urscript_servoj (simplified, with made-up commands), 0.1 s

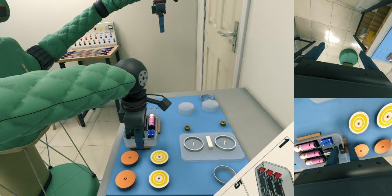R joints 122 56 -121 120 -77 79 59, 661 -281 34, 0 -1 -100, -3 -100 1, 30. L joints 127 52 -109 96 113 -98 42, 763 338 258, 0 0 -100, 0 -100 0, 110. Torso joints 450. Base. Camera 737 -693 402, -9 87 -48, 99 4 -11
right: servoj([2.1319, 0.9799, -2.1136, 2.0874, -1.3423, 1.3741, 1.0304])
right: rq_move(185)
left: servoj([2.2088, 0.9039, -1.8964, 1.6813, 1.9685, -1.7118, 0.7416])
left: rq_move(0)
set_torso([0.450])
set_base([0.000, 0.000, 0.0000])

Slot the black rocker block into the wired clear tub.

right: servoj([2.1321, 0.9831, -2.1123, 2.0906, -1.3431, 1.3715, 1.0317])
right: rq_move(174)
left: servoj([2.2111, 0.9061, -1.8957, 1.6849, 1.9688, -1.7125, 0.7436])
set_base([0.000, 0.000, -0.0004])
